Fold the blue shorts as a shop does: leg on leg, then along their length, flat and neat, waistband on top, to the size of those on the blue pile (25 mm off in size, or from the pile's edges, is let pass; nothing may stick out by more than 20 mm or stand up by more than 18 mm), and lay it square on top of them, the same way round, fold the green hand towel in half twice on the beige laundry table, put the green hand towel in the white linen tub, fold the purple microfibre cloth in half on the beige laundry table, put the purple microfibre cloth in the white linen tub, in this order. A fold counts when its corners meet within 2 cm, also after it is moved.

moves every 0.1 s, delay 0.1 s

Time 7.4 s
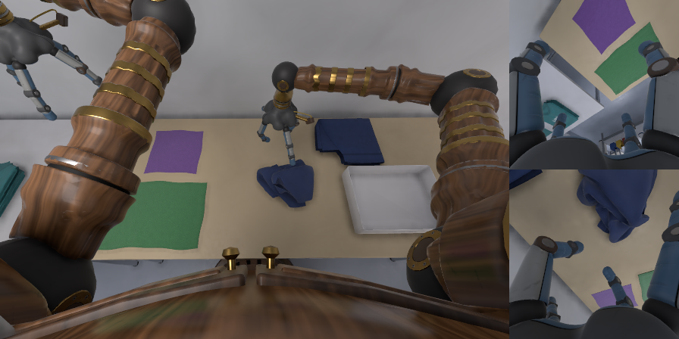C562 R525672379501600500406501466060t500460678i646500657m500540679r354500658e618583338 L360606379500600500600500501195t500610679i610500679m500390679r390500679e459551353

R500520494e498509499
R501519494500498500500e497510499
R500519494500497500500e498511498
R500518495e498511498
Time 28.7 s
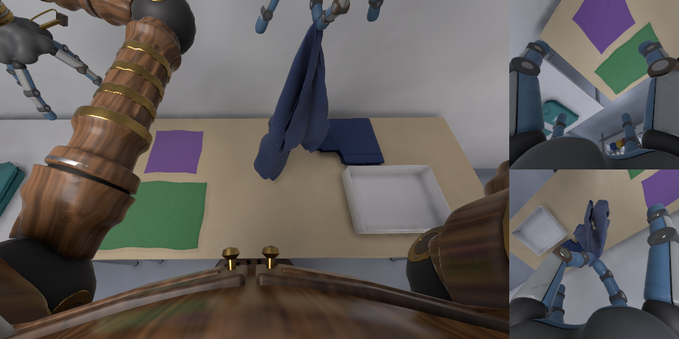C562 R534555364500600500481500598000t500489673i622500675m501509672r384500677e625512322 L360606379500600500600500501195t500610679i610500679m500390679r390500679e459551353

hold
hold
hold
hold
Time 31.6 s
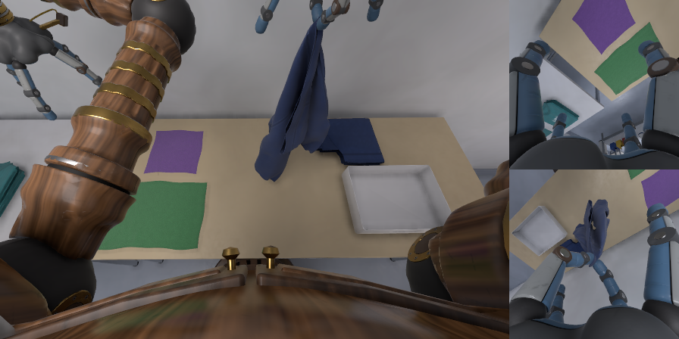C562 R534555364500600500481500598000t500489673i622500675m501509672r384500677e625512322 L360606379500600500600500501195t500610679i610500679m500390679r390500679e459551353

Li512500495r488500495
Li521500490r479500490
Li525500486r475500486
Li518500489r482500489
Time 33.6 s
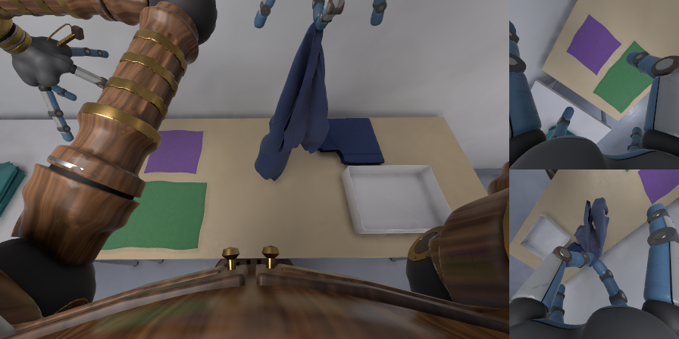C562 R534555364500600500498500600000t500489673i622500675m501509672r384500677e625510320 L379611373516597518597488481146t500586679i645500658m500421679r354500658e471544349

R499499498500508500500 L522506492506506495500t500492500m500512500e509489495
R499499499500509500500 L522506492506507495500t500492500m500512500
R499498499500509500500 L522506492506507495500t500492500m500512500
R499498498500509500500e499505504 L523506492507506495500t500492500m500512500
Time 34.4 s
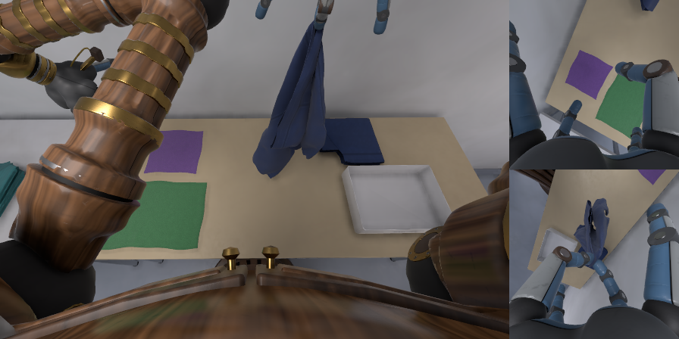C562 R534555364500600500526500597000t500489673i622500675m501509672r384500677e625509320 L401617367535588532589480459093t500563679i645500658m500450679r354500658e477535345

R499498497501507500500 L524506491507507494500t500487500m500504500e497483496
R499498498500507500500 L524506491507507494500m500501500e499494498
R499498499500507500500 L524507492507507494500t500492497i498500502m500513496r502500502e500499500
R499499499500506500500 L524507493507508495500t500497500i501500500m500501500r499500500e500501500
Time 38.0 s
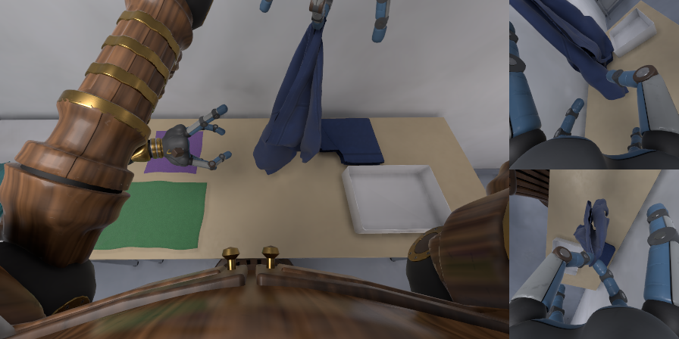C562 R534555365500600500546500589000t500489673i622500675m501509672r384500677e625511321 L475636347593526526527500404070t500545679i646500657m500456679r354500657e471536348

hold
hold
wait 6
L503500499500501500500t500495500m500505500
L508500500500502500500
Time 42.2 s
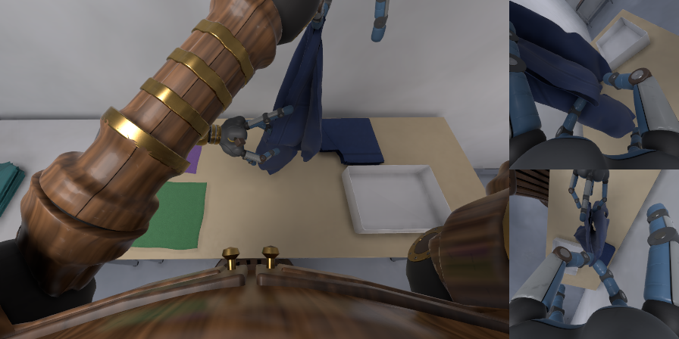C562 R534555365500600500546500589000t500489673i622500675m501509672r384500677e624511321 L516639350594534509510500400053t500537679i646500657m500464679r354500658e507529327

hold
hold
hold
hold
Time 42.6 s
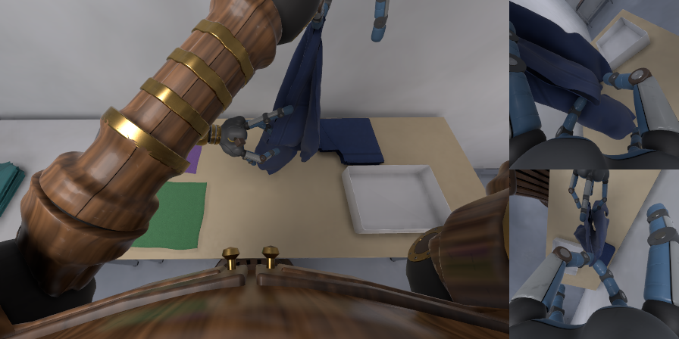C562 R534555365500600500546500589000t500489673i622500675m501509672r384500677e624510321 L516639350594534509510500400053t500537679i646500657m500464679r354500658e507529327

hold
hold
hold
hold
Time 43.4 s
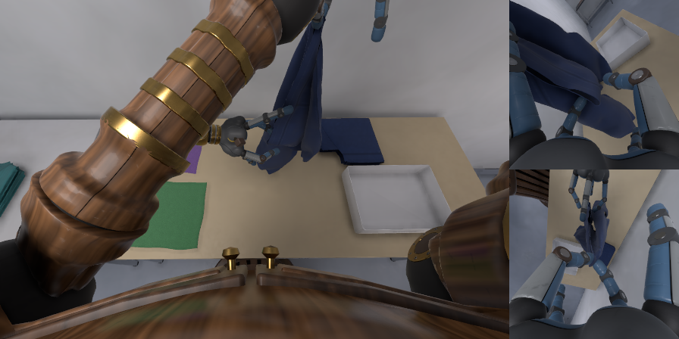C562 R534555365500600500546500589000t500489673i622500675m501509672r384500677e624510321 L516639350594534509510500400053t500537679i646500657m500464679r354500658e507529327

hold
hold
hold
hold
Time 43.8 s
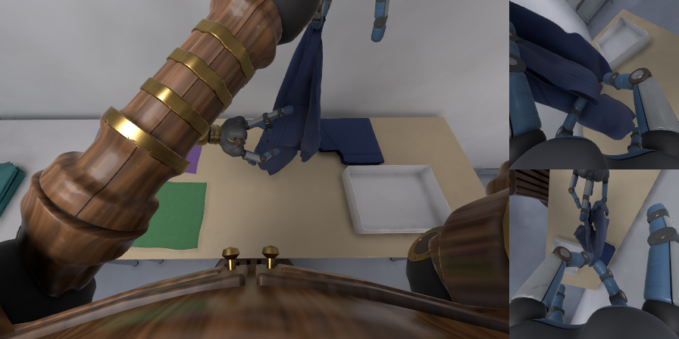C562 R534555365500600500546500589000t500489673i622500675m501509672r384500677e624510321 L516639350594534509510500400053t500537679i646500657m500464679r354500658e507529327

hold
hold
hold
hold
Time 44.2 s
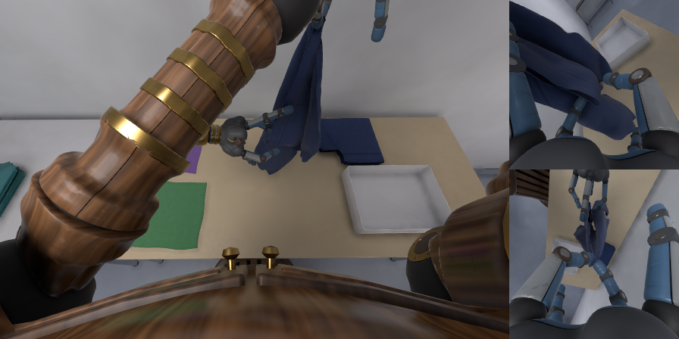C562 R534555365500600500546500589000t500489673i622500675m501509672r384500677e624510321 L516639350594534509510500400053t500537679i646500657m500464679r354500658e507529327

hold
hold
hold
hold
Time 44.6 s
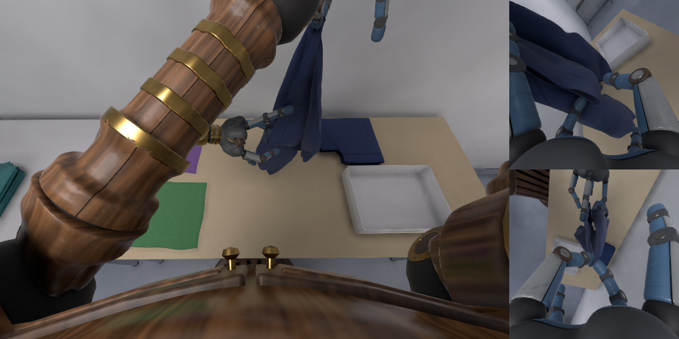C562 R534555365500600500546500589000t500489673i622500675m501509672r384500677e624510321 L516639350594534509510500400053t500537679i646500657m500464679r354500658e507529327

hold
hold
hold
hold
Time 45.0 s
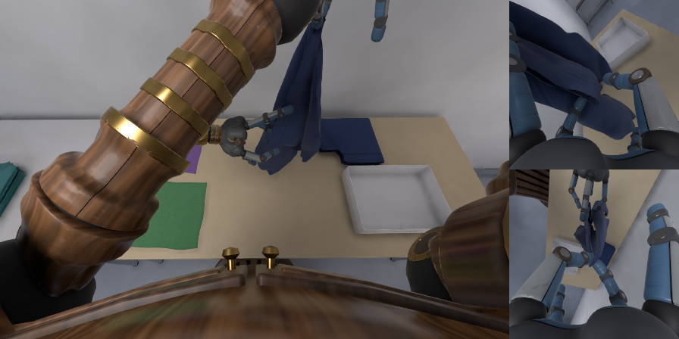C562 R534555365500600500546500589000t500489673i622500675m501509672r384500677e624510321 L516639350594534509510500400053t500537679i646500657m500464679r354500658e507529327

hold
hold
L500500499t500497500m500503500
Lt500495500m500505500
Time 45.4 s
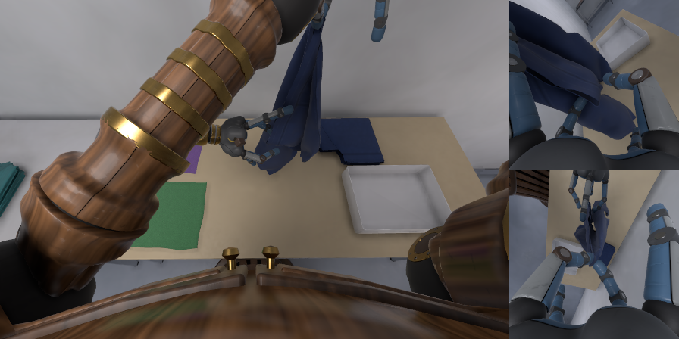C562 R534555365500600500546500589000t500489673i622500675m501509672r384500677e624510321 L516639350594534509510500400053t500537679i646500657m500464679r354500658e507529327

L500500499
Lt500495500m500505500
Lt500495500m500505500
Lt500495500m500505500
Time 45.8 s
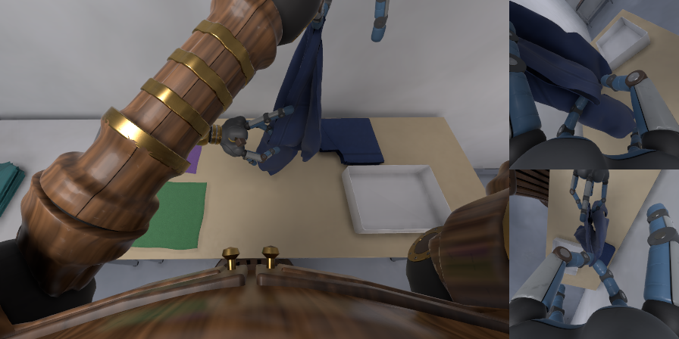C562 R534555365500600500546500589000t500489673i622500675m501509672r384500677e624511321 L516639350594534509510500400041t500530679i646500657m500470679r354500658e507530327

Lt500495500m500505500
Lt500495500m500505500
Lt500495500m500505500
Lt500495500m500505500
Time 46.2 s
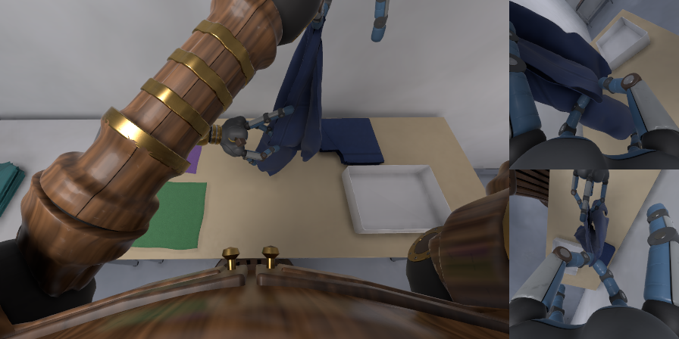C562 R534555365500600500546500589000t500489673i622500675m501509672r384500677e624510321 L516639350594534509510500400029t500524679i646500657m500476679r354500658e507530327

Lt500495500m500505500
Lt500495500m500506500
Lt500495500m500506500
Lt500495500m500506500
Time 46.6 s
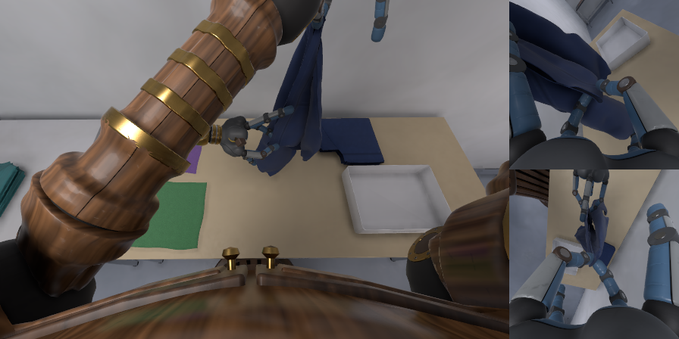C562 R534555365500600500546500589000t500489673i622500675m501509672r384500677e624510321 L516639350594534509510500400016t500517679i646500657m500482679r354500658e507530327

Lt500495500m500506499
Lt500495500m500506499
Lt500495500m500506500
Lt500495500m500505500
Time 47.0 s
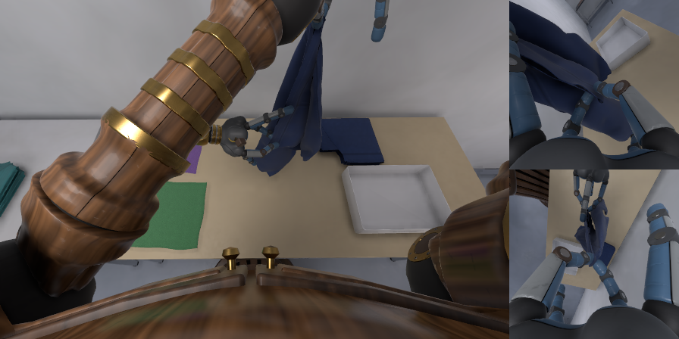C562 R534555365500600500546500589000t500489673i622500675m501509672r384500677e624510321 L516639350594534509510500400003t500511679i646500657m500488679r354500658e507530327

Lt500494500m500507501
Lt500492500m500509500
Lt500491499m500510498
Lt500483490i497500503m500526487r503500503
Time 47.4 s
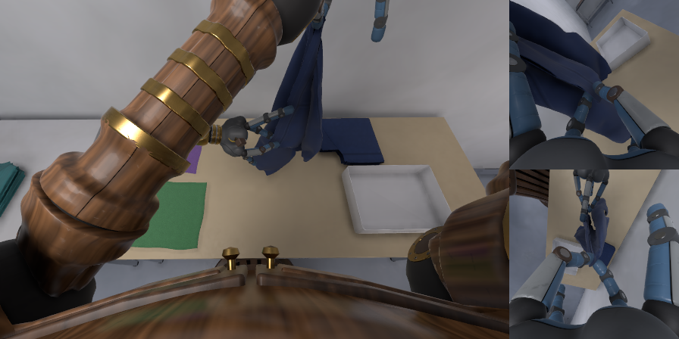C562 R534555365500600500546500589000t500489673i622500675m501509672r384500677e624511321 L516639350594534509510500400001t500510683i646500657m500489684r354500658e507530327

Lt500471480i493500506m500544472r507500506
Lt500463472i493500506m500555458r507500506
Li492500506r508500506
Li492500506r508500506
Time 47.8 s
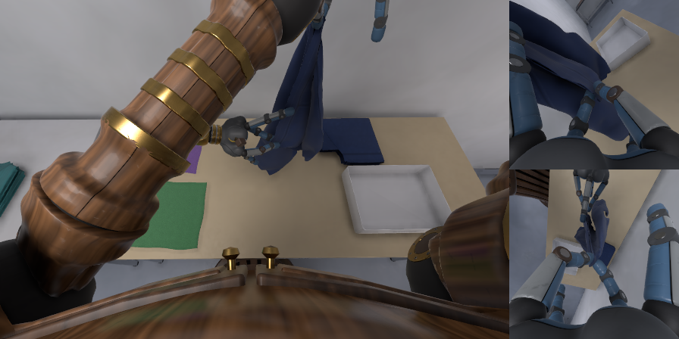C562 R534555365500600500546500589000t500489673i622500675m501509672r384500677e624511321 L516639350594534509510500400000t500511683i640500663m500492683r360500663e507530327

Li492500506r508500506
Li492500505r508500505
Li492500505r508500505
Li492500505r508500505
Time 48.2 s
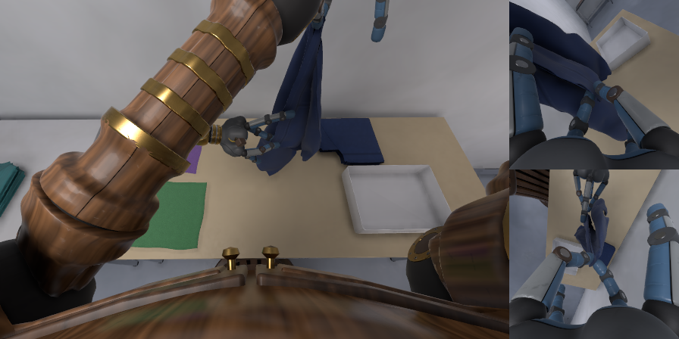C562 R534555365500600500546500589000t500489673i622500675m501509672r384500677e624511321 L516639350594534509510500400000t500511683i629500670m500492683r371500670e507530327

Li492500505r508500504
Li494500503
Li497500501r504500502
Li498500501r505500502
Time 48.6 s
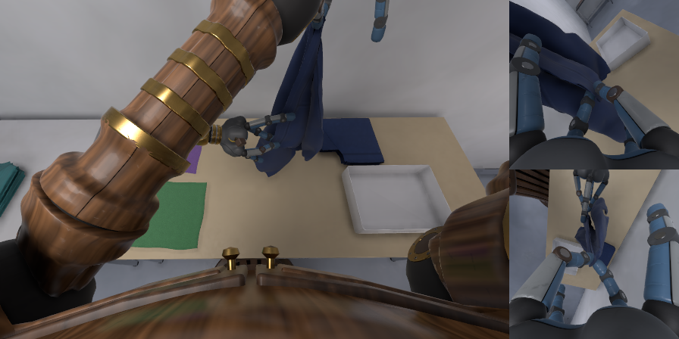C562 R534555365500600500546500589000t500489673i622500675m501509672r384500677e624511321 L516639350594534509510500400000t500511683i620500675m500492683r380500675e507530327

Li497500501
hold
hold
Li498500501
hold
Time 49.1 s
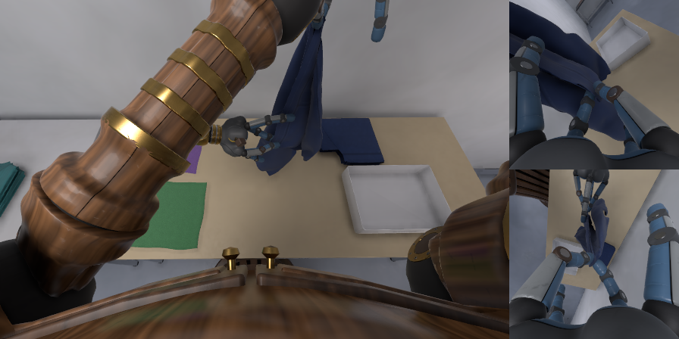C562 R534555365500600500546500589000t500489673i622500675m501509672r384500677e624511321 L516639350594534509510500400000t500511683i617500676m500492683r384500677e507530327

hold
hold
hold
hold
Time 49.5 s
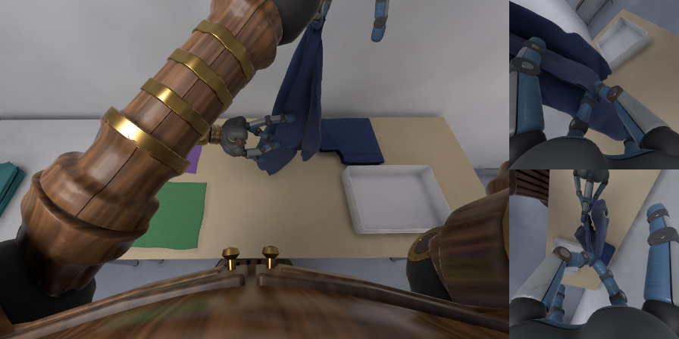C562 R534555365500600500546500589000t500489673i622500675m501509672r384500677e624511321 L516639350594534509510500400000t500511683i616500677m500492683r384500677e507530327

hold
hold
hold
hold
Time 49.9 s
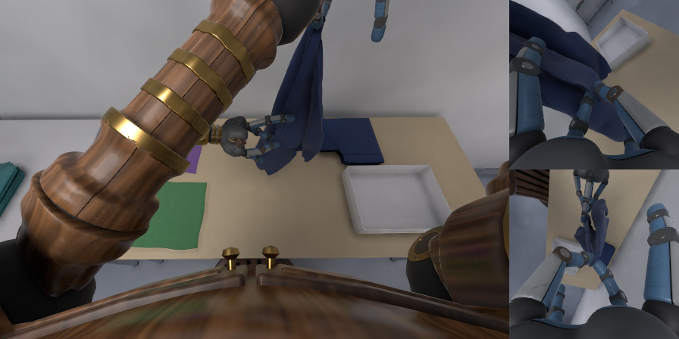C562 R534555365500600500546500589000t500489673i622500675m501509672r384500677e624511321 L516639350594534509510500400000t500511683i616500677m500492683r384500677e507530327

hold
hold
hold
hold
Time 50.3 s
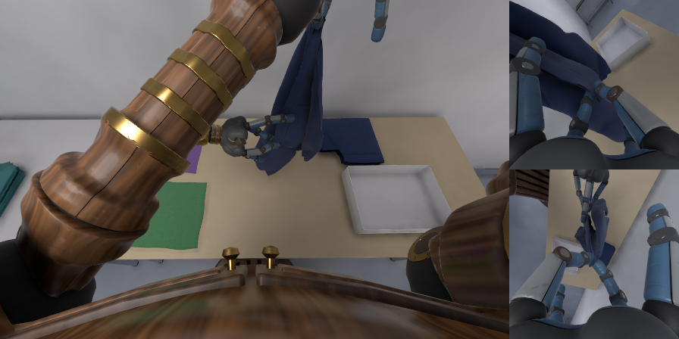C562 R534555365500600500546500589000t500489673i622500675m501509672r384500677e624511321 L516639350594534509510500400000t500511683i616500677m500492683r384500677e507530327

hold
hold
hold
hold
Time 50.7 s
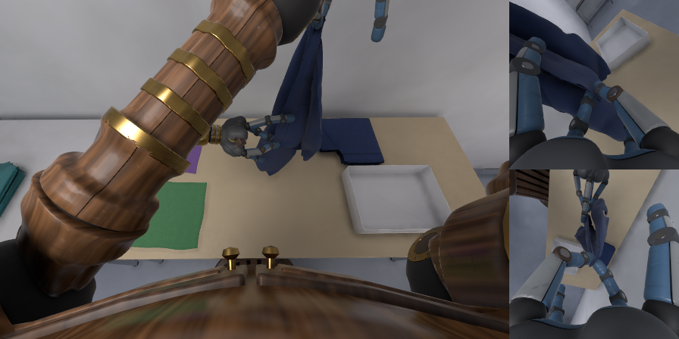C562 R534555365500600500546500589000t500489673i622500675m501509672r384500677e624511321 L516639350594534509510500400000t500511683i616500677m500492683r384500677e507530327

hold
hold
hold
hold
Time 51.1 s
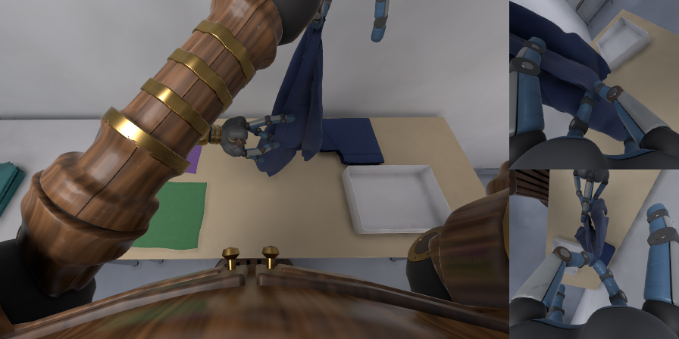C562 R534555365500600500546500589000t500489673i622500675m501509672r384500677e624511321 L516639350594534509510500400000t500511683i616500677m500492683r384500677e507530327

hold
hold
hold
hold
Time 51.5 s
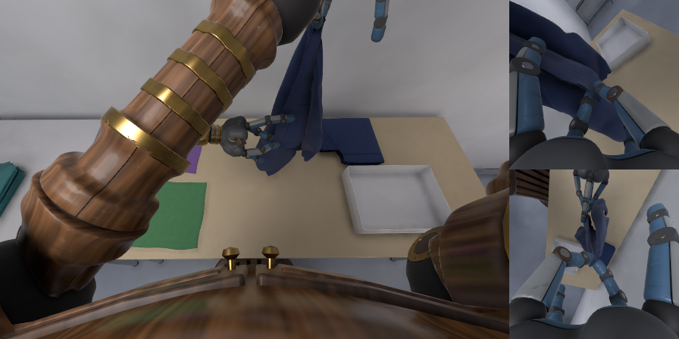C562 R534555365500600500546500589000t500489673i622500675m501509672r384500677e624511321 L516639350594534509510500400000t500511683i616500677m500492683r384500677e507530327

hold
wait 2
R501497498 L496497499500500501500
R504496498501499500500 L493494499500500503500
R506496498501498500500 L491492498500500504500
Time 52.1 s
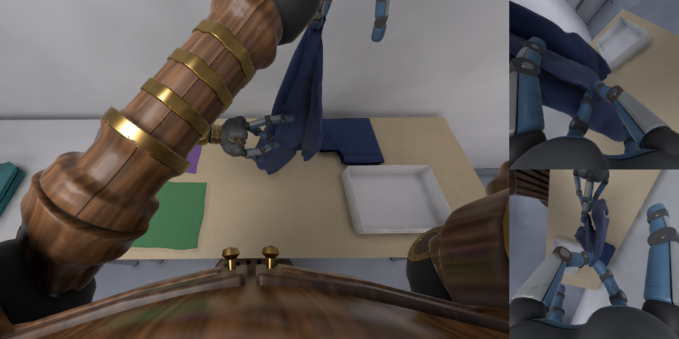C562 R534554365500600500546500589000t500489673i622500675m501509672r384500677e624510321 L516639350593535509510500400000t500511683i616500677m500492683r384500677e507529326

R506495498500498501500 L490491498500500504500
R507495498500498501500 L489491499500501504500e507497493
R508496498500497501500 L488491499500501505500e512502490
R509497498500497501500 L487490499499500505500e511498490
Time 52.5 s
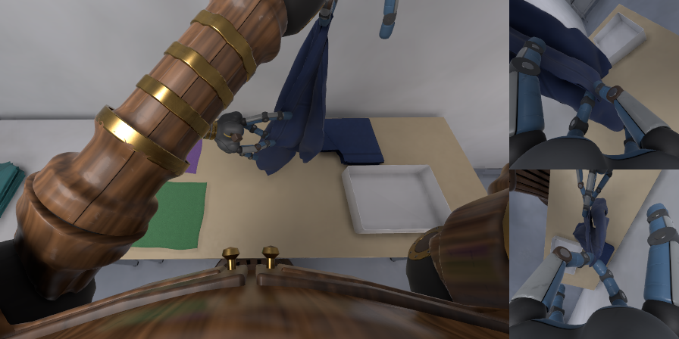C562 R537553365499600500543500590000t500489673i622500675m501509672r384500677e627512319 L512636350591540509509500400000t500511683i616500677m500492683r384500677e509525324

R509496497500498501500 L487488499500500505500e505492492
R509496497501497501500 L486487498500501506500e500487493
R509497497501497500500 L485486498500501506500e501486492
R511499497500497500500 L484485499499500506500e503488491
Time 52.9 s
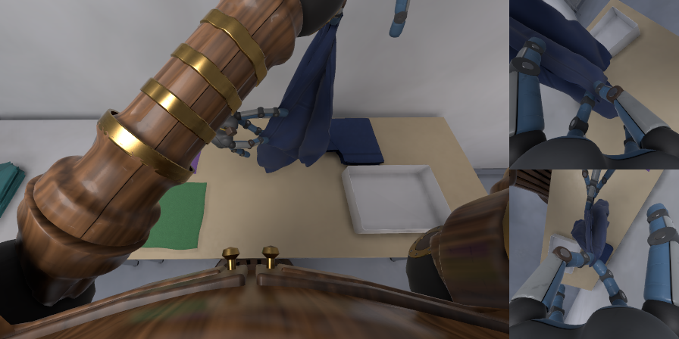C562 R542552364497600501539500592000t500489673i622500675m501509672r384500677e631514317 L506631350587548508509501400000t500511683i616500677m500492683r384500677e511522319

R511499496500496501500 L485485499499500507500e509494487
R511500496500496502500 L485485499500501507500e514501486
R512501496500497501500 L486485498500501507500e513501487
R512503496500497501500 L485484498499501507500e513502487
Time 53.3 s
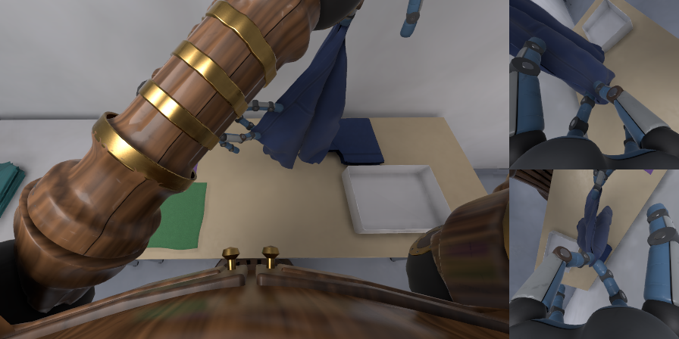C562 R547553363495600501534501594000t500489673i622500675m501509672r384500677e636517314 L499625350582557507508501400000t500511683i616500677m500492683r384500677e515518313

R510504495500496501500 L485483499499501507500e516508486
R510504495501496501500 L485482499500501507500e518513486
R510505495501496501500e512504489 L486482499500501508500e517513486
R511507495500496501500e512498483 L487483498500501508500e513508488
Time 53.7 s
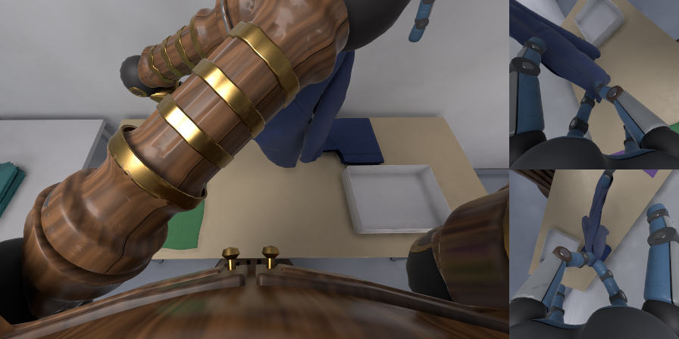C562 R553555362493600501528501596000t500489673i622500675m501509672r384500677e640522311 L493618350574567506507501400000t500511683i616500677m500492683r384500677e522521306

R510507495500496501500e511502486 L487483498500500507500e511508490
R509509494500496502500e511511491 L487482498499500507500e509506490
R508510494500496502500 L488482499499501508500e507502490
R508511494501496501500 L489483500500501508500e509506490
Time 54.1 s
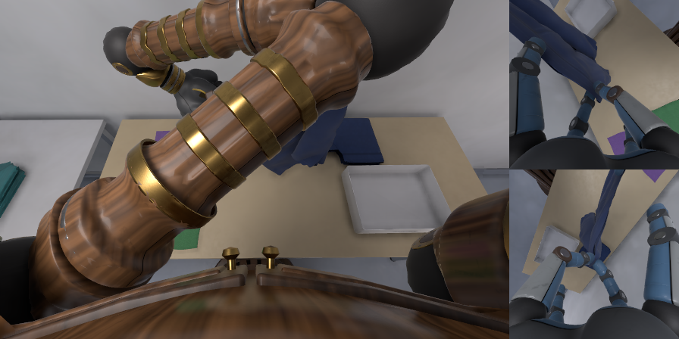C562 R558559360491600501522501598000t500489673i622500675m501509672r384500677e645523305 L487611350566575505506501400000t500511683i616500677m500492683r384500677e527523301

R508512494501496501500 L490483499500501507500e509507491
R508512494500496501500e510508489 L491483498499501507500e507505491
R506512493500496501500e509498484 L492483498499501507500e508509492
R505513493500497501500e509503487 L492484498500501507500e509509492
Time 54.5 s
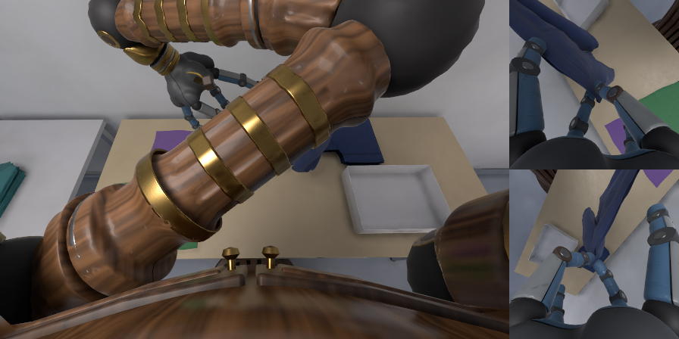C562 R561565358489599501516501599000t500489673i622500675m501509672r384500677e650528301 L483603350556583503504501400000t500511683i616500677m500492683r384500677e530525296

R505514493501497501500e509512492 L493485498500501507500e507505492
R504515493501496501500e509516494 L494485498499500507500
R503514494500496502500e508517495 L495486499499500507500
R503513494500497501500 L495487499499501507500e506508494
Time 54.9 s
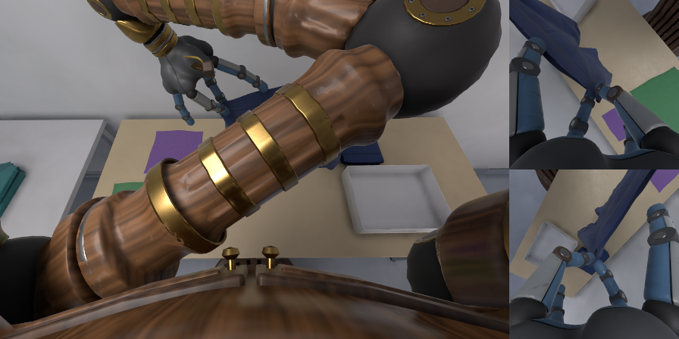C562 R564572356487599501510500599000t500489673i622500675m501509672r384500677e654531296 L480597350546589502504501400000t500511683i616500677m500492683r384500677e533527292

R503514494500497501500 L496487498500501506500e506513496
R501514493500497501500 L497488498500501505500e506511495
R501513493500497501500 L497489497499501505500e505505494
R501512494501497501500 L497489498499500505500
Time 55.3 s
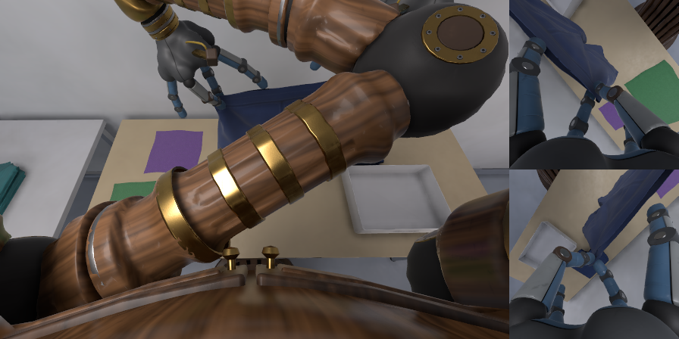C562 R565579353485599500505501600000t500489673i622500675m501509672r384500677e656537294 L478591350537593501502501400000t500511683i616500677m500492683r384500677e536531288

R500511494501497501500 L498490498500500505500
R500511495 L499492498500501504500
R500510495500498500500 L499492498500501504500
R499509495500498500500 L498493498500500503500
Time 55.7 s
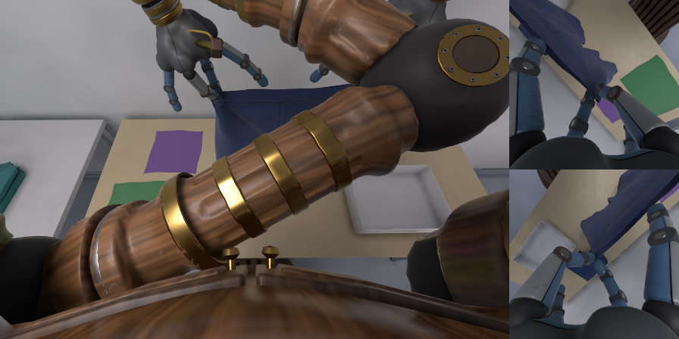C562 R566585352483599500501500600000t500489673i622500675m501509672r384500677e658543293 L478588350530595501502500400000t500511683i616500677m500492683r384500677e537532286

R499507496 L498495498500500503500
R499503497500499500500
L499498498
hold
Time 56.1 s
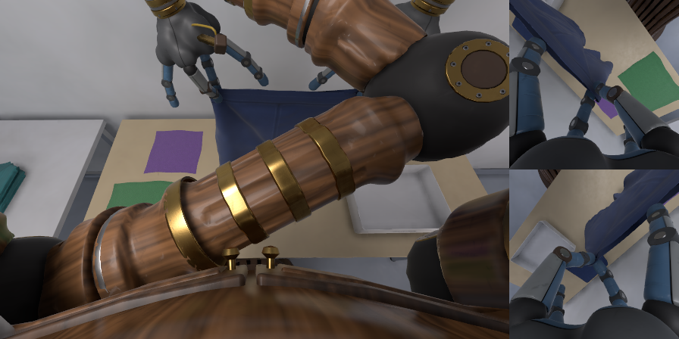C562 R566588351483599500499500600000t500489673i622500675m501509672r384500677e659545292 L478586350526597501501500400000t500511683i616500677m500492683r384500677e539533284

hold
L498499499
hold
hold
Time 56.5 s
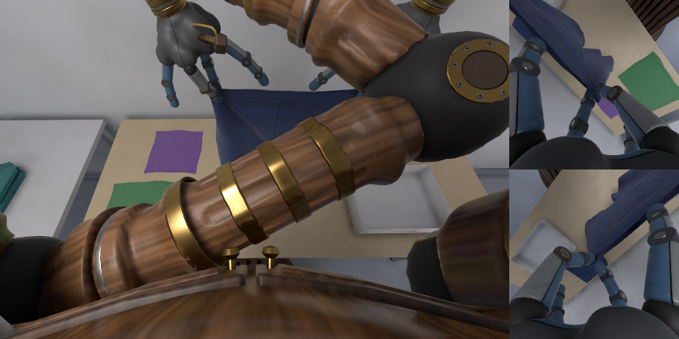C562 R566588350483599500499500600000t500489673i622500675m501509672r384500677e659546292 L478586349526597501501500400000t500511683i616500677m500492683r384500677e539533284

hold
hold
hold
hold
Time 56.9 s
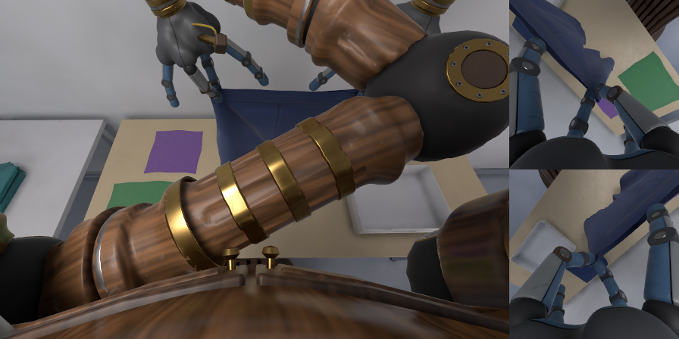C562 R566588350483599500499500600000t500489673i622500675m501509672r384500677e659546292 L478586350526597501501500400000t500511683i616500677m500492683r384500677e539533284

hold
hold
hold
hold
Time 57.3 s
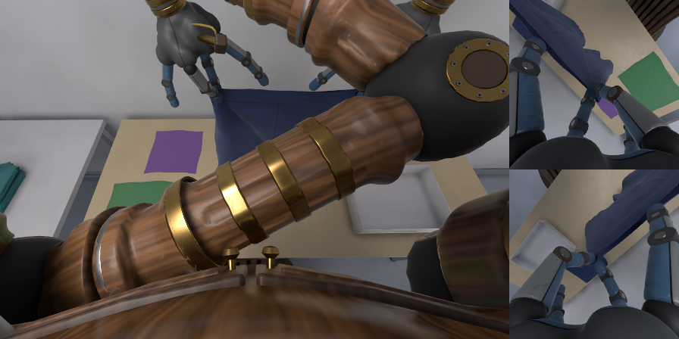C562 R566588350483599500499500600000t500489673i622500675m501509672r384500677e659546292 L478586350526597501501500400000t500511683i616500677m500492683r384500677e539533284

hold
hold
hold
hold
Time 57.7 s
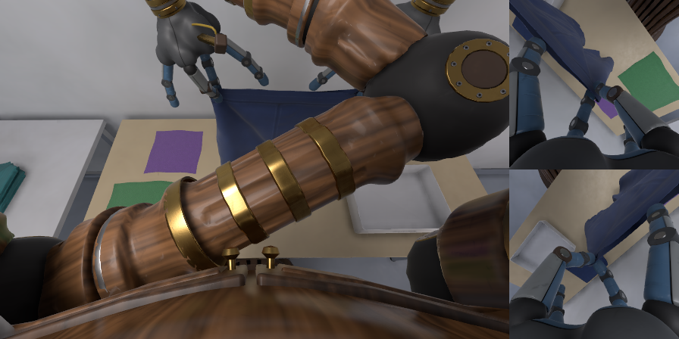C562 R566588350483599500499500600000t500489673i622500675m501509672r384500677e659546292 L478586350526597501501500400000t500511683i616500677m500492683r384500677e539533284

hold
hold
hold
hold
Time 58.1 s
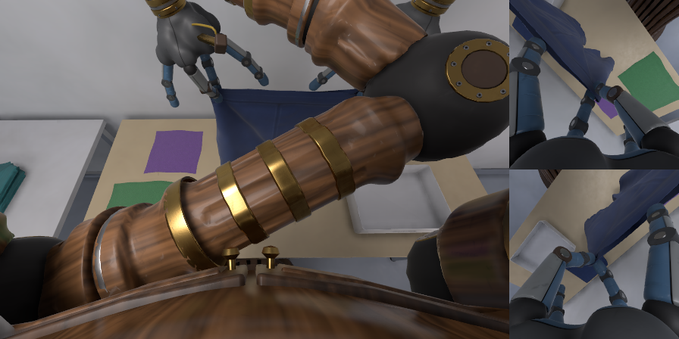C562 R566588350483599500499500600000t500489673i622500675m501509672r384500677e659546292 L478586350526597501501500400000t500511683i616500677m500492683r384500677e539533284

hold
hold
hold
hold
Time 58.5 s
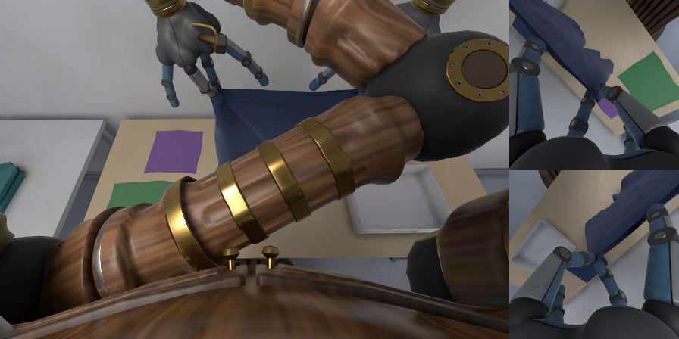C562 R566588350483599500499500600000t500489673i622500675m501509672r384500677e659546292 L478586350526597501501500400000t500511683i616500677m500492683r384500677e539533284

hold
hold
hold
hold
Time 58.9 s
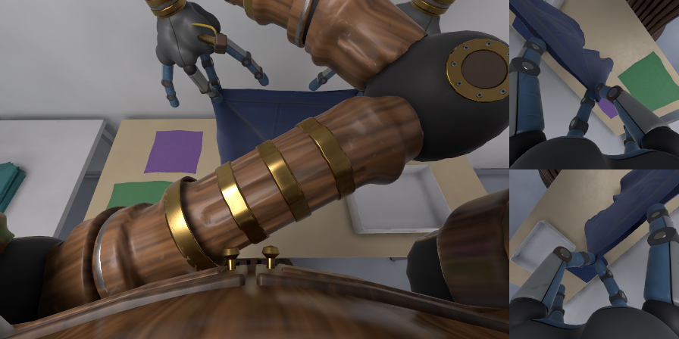C562 R566588350483599500499500600000t500489673i622500675m501509672r384500677e659546292 L478586350526597501501500400000t500511683i616500677m500492683r384500677e539533284

hold
hold
hold
hold
